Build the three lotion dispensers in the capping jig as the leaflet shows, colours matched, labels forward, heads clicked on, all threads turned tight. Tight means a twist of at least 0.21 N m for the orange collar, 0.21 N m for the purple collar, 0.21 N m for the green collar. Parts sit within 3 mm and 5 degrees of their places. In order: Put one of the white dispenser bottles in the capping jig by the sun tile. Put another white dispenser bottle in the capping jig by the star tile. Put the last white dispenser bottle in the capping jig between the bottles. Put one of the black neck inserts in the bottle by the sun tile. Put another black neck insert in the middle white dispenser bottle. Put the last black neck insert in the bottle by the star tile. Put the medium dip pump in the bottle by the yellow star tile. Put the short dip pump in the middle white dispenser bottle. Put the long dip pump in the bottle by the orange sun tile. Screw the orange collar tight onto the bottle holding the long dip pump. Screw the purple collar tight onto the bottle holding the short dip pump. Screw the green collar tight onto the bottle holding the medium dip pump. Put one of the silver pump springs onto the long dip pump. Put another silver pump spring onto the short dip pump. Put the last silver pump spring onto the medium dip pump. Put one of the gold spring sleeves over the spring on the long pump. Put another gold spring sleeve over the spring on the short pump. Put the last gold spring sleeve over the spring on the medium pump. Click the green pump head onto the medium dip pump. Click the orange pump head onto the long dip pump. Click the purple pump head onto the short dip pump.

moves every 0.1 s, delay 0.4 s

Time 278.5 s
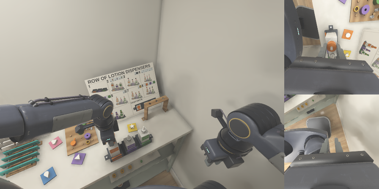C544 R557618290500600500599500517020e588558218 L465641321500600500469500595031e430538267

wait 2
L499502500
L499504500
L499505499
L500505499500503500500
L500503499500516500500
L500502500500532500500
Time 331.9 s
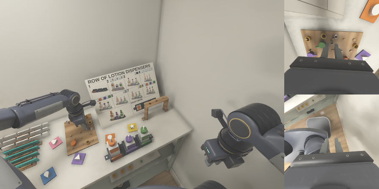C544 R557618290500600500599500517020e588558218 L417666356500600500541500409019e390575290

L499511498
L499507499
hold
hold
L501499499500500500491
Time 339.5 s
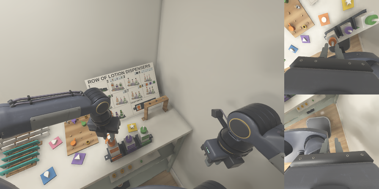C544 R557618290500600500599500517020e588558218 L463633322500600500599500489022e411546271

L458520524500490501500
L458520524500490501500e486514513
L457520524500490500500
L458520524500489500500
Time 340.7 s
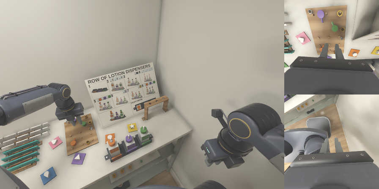C544 R557618290500600500599500517020e588558218 L411653352500600500594500533022e398559282

L465516520501491500500
L474512515501493500500
L485507508
L494502503500499501500
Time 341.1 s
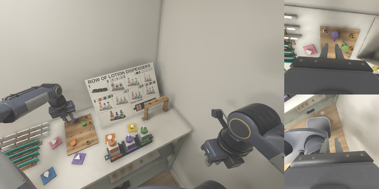C544 R557618290500600500599500517020e588558218 L396660361500600499589500545022e393570289

hold
hold
hold
hold
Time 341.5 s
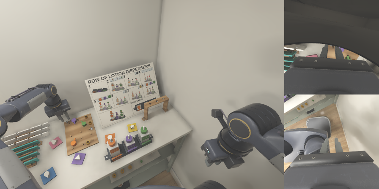C544 R557618290500600500599500517020e588558218 L384666368500600500585500553022e391579295

hold
L501499499
L501498499
hold
L501499499
hold
L500500499
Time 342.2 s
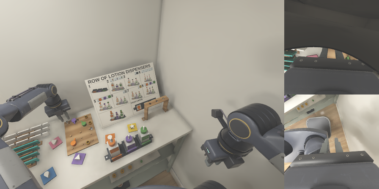C544 R557618290500600500599500517020e588558218 L384666368500600500584500554022e392579295

L500505499
L501510499
L501513499
L501512499
L501507499
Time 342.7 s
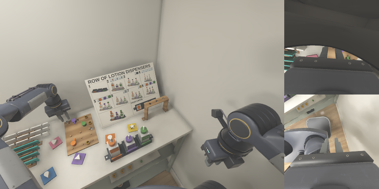C544 R557618290500600500599500517020e588558218 L384666368500600500584500554022e392579295

hold
hold
L500499500500500500487
hold
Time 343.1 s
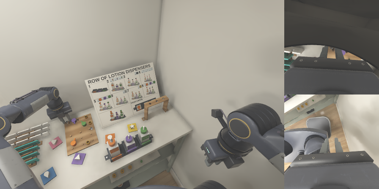C544 R557618290500600500599500517020e588558218 L385671368500600500584500554022e391581296

hold
hold
hold
hold
hold
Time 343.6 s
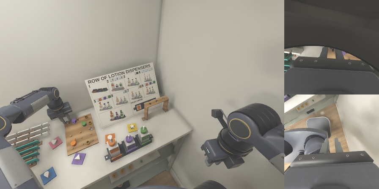C544 R557618290500600500599500517020e588558218 L385671368500600500584500554022e391582297

hold
L501487499
L502473498
L510460496
L519457492e507475486
L532463488e508473484
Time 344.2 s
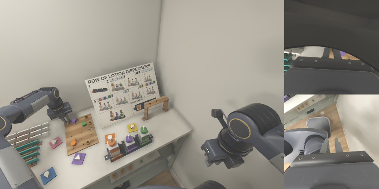C544 R557618290500600500599500517020e588558218 L385671368500600500584500554012e391582296

L542473484
L549482481
L550487481
L550490480
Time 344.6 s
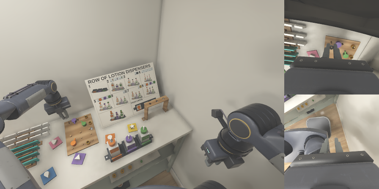C544 R557618290500600500599500517020e588558218 L388658367500600500584500554012e394573292

L551490480
L551490481
L551490481e512488494
L551490481
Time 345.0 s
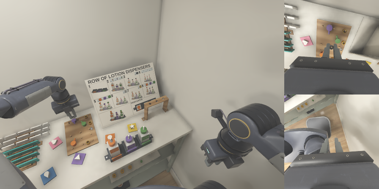C544 R557618290500600500599500517020e588558218 L407649360499600500584501554012e398563287

L550490481
L550489481
L551489480
L549490481
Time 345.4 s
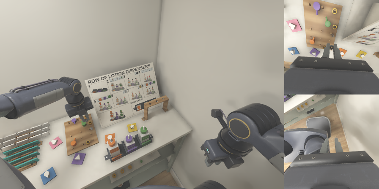C544 R557618290500600500599500517020e588558218 L428645352499600500584500554012e405556284

L549490481
L551490481
L551491480e518497507
L549496481e518499510
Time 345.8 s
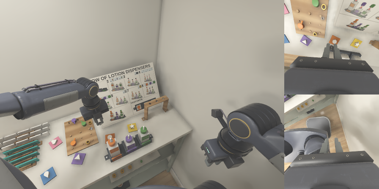C544 R557618290500600500599500517020e588558218 L449641344499600500584501554012e411552283

L545502483e519501512
L529511489e514503512
L513516494
L502512498
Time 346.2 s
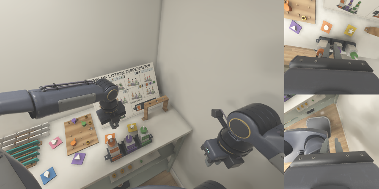C544 R557618290500600500599500517020e588558218 L467638338499600500584501554012e419549285

L500505499
hold
hold
hold
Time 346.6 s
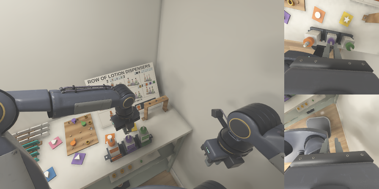C544 R557618290500600500599500517020e588558218 L483641332499600500584501554012e425550290

hold
L498500499
hold
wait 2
L499500499
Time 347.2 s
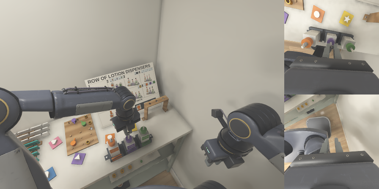C544 R557618290500600500599500517020e588558218 L483642332500600500584500554012e425551291

L499502498
L499504497
L499504498
L500503499
L500502499
L500503499
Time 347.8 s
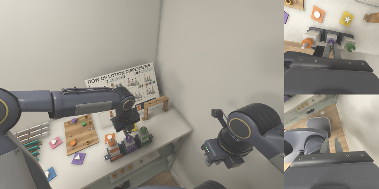C544 R557618290500600500599500517020e588558218 L482643332500600500584500554012e425550290

L499504499
L499504499
L499504499
L499505499
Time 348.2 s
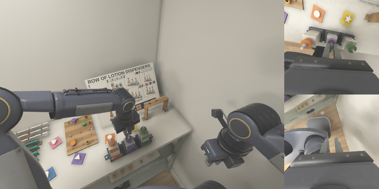C544 R557618290500600500599500517020e588558218 L482644331500600500584500554012e425551291

L499505499
L500505499
L500505499
L500505499
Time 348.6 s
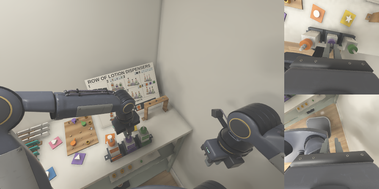C544 R557618290500600500599500517020e588558218 L482646331500600500584500554012e426551292

L499504499
L499503499
hold
hold
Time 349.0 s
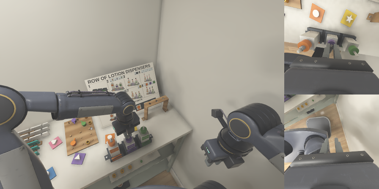C544 R557618290500600500599500517020e588558218 L482649331500600500584500554012e426552293

hold
L500499499501500500510
hold
hold
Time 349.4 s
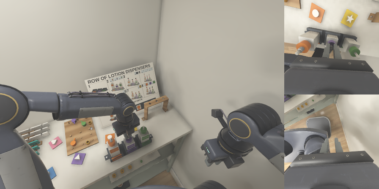C544 R557618290500600500599500517020e588558218 L482650331500600500584500554012e426552293

hold
hold
hold
L500493500
L499481500
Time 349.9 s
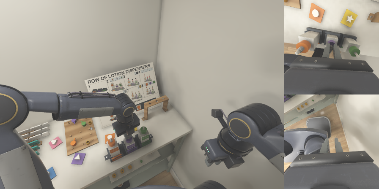C544 R557618290500600500599500517020e588558218 L482650331500600500584500554012e426552293

L492473502500503500500
L479474507500509500500
L467486513500514500500
L459505516499518500500e475508499
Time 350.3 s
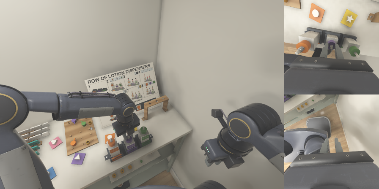C544 R557618290500600500599500517020e588558218 L482650331500600500584500554022e426552293

L454520519499520500500
L454525519500521500500
L455524519501521500500
L455523518500521500500
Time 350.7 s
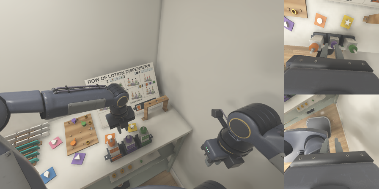C544 R557618290500600500599500517020e588558218 L475640334500600501590500544022e421550287

L456523518500520500500
L455523518501520500500
L455523518501520500500e477522505
L455523518500520501500e478525506
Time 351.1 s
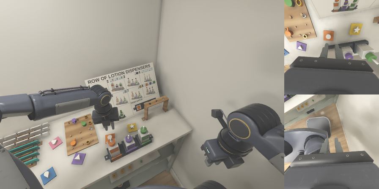C544 R557618290500600500599500517020e588558218 L456649342500600500599500516022e411556289

L462520516500518501500
L471515512501514500500
L482508507501508500500
L492503502
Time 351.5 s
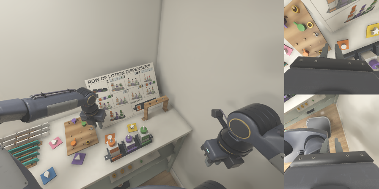C544 R557618290500600500599500517020e588558218 L438659350501600500599499487022e402564291

L499500500500501501500
hold
hold
L500505498
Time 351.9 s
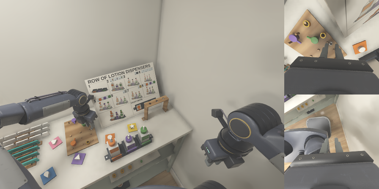C544 R557618290500600500599500517020e588558218 L425666356501600500595499468022e396571293

L500510497
L501513498
L501511499
L500507499
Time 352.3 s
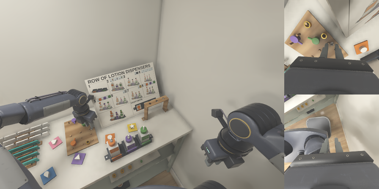C544 R557618290500600500599500517020e588558218 L425666356500600500594500467022e396571293

hold
hold
L500499499500500500488
hold
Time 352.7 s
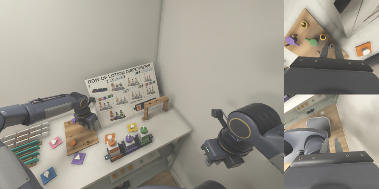C544 R557618290500600500599500517020e588558218 L425670356500600500594500467022e396573294

hold
hold
hold
L501499499500500500497
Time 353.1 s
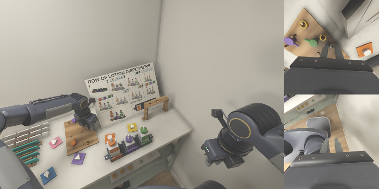C544 R557618290500600500599500517020e588558218 L425671356500600500594500467019e396573295

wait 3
L501488499
L503475498
L512463497501499500500
L523461494500498500500
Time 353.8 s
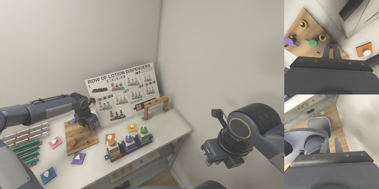C544 R557618290500600500599500517020e588558218 L425671356500600500594500467011e396573295

L535466492500497500500e513484496
L544473490500497500500
L548479489500496500500
L548481489500496500500
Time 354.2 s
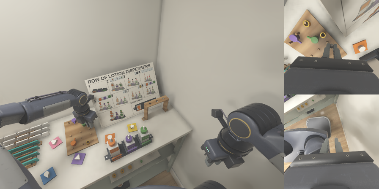C544 R557618290500600500599500517020e588558218 L427663355500600500595500467011e397568292

L548482490500496499500
L549482489500496499500
L549482489500496500500e521494509
L548482489500497500500
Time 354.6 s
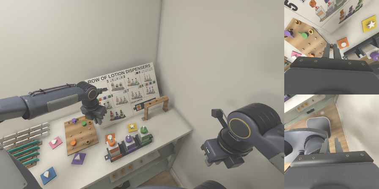C544 R557618290500600500599500517020e588558218 L444651352500600500596501472011e404562291

L548482489500497500500
L548482489500496500500
L549481489500496499500
L549482489500496499500
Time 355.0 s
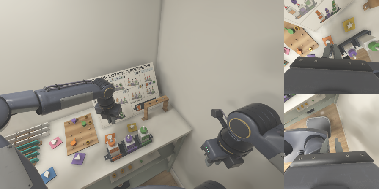C544 R557618290500600500599500517020e588558218 L463644348500600501597500478011e413558294

L547487490500496500500e529502510
L544494490500497500500
L528506494500498499500
L511514497
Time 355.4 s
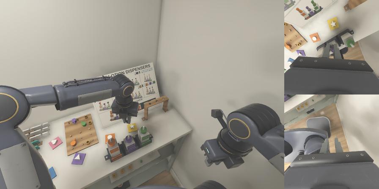C544 R557618290500600500599500517020e588558218 L484637343500600500598500483011e424556297

L501512499
L499505499500500500500
L499500499
hold
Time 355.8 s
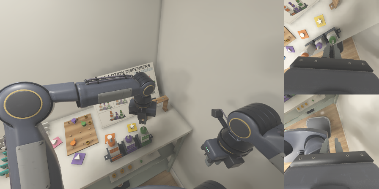C544 R557618290500600500599500517020e587558218 L501634340500600500599500487011e435557301

hold
L499501498
L499503497
L499504497
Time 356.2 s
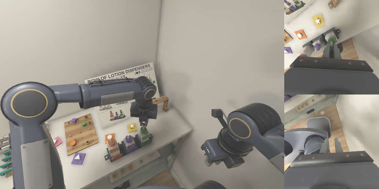C544 R557618290500600500599500517020e588558218 L501637340500600500599500488011e436558302

L499503499
L499503499
L499503499
L499503499
L499504499
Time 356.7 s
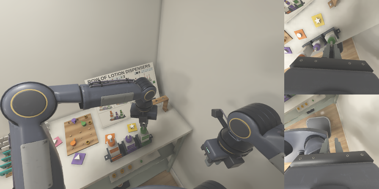C544 R557618290500600500599500517020e588558218 L501638339500600500599500487011e436558302

L499505499
L500505499
L500504499
L500504498
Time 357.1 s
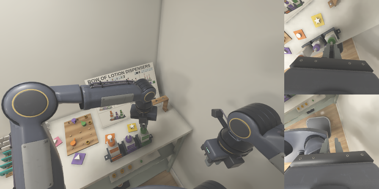C544 R557618290500600500599500517020e588558218 L501640339500600500599500487011e436558303

L499505498
L499505499
L499504500
L500504499
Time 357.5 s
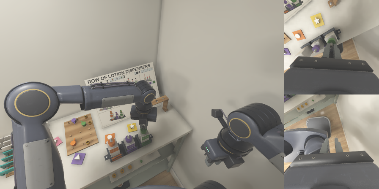C544 R557618290500600500599500517020e588558218 L501642339500600500599500488011e436559303

hold
hold
hold
L499499499500500500511
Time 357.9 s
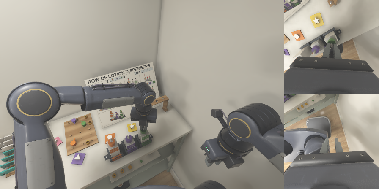C544 R557618290500600500599500517020e588558218 L501644339500600500599500487011e436560304

hold
hold
hold
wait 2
L499493499
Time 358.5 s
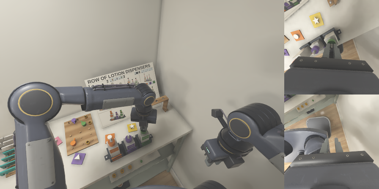C544 R557618290500600500599500517020e588558218 L501645339500600500599500487011e436560304

L498481499
L490475499500502500507
L474478497500506500500e477491487
L459491496500509500500e466493485
L451508495500510500500e464497485
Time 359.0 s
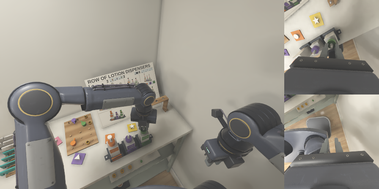C544 R557618290500600500599500517020e588558218 L501644339500600500599500488022e436560304

L450519495500510500500e466500485
L450522495500510500500e467502485
L449522495500511500500e468502485
L449523496500511500500e470503485
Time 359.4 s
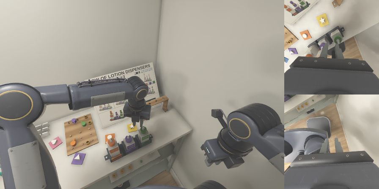C544 R557618290500600500599500517020e588558218 L492637339500600500598500480028e428556299

L449523496500511500500e472504484
L450522495500510500500e474505484
L451521495500510501500e475505485
L451521495500511501500
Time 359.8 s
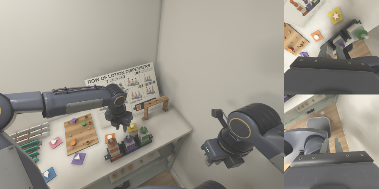C544 R557618290500600500599500517020e588558218 L474644337500600500595500468029e414556293

L452522496500511500500
L450522496500510500500
L457519496500509500500
L467515496500507500500
